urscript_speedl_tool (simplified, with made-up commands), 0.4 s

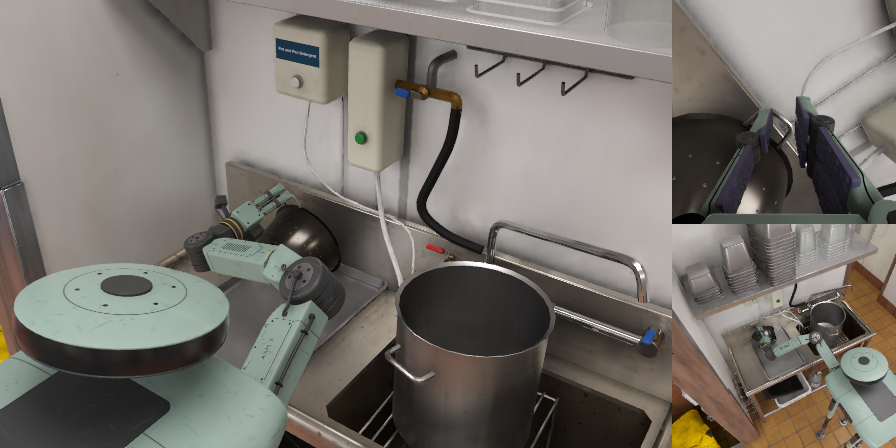R -136 801 1491, 62 -12 78, 38 -82 -43, 23. Camera 1035, 0 51 86, 100 0 0

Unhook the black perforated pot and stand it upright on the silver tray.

speedl(in_tool([-0.006, -0.003, 0.003, 0.04, -0.02, -1.41]), a=5)
rq_move(206)
